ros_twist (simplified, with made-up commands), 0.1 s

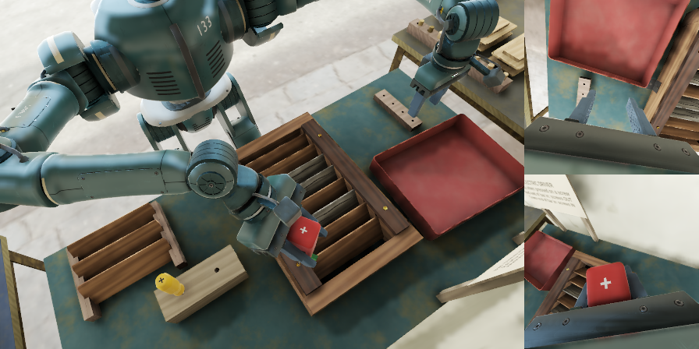R 596 1 261, 58 39 -72, 56 -83 0, 42. L 451 423 187, 0 1 -100, 0 -100 -1, 56. Base. Camera 694 -105 743, -46 19 -87, 51 85 -8

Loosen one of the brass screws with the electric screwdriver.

right_twist: {linear: {x: -0.006, y: 0.005, z: -0.053}, angular: {x: 0.00, y: -0.04, z: 0.00}}
right_gripper: {position: 0.032}
left_twist: {linear: {x: 0.000, y: 0.000, z: 0.000}, angular: {x: 0.00, y: 0.00, z: 0.00}}
left_gripper: {position: 0.056}
cmd_vel: {linear: {x: 0.000, y: 0.000}, angular: {z: 0.00}}
